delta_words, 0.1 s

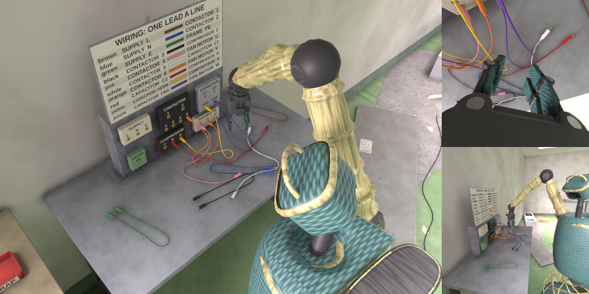R 64 1044 1145, -2 100 9, 100 1 8, 49. Base. Camera 1193, 0 72 70, 100 0 0

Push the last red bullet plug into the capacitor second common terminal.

R right 50 down 18 away 39 tipnear 1 cw 12 tipright 1 B500500500
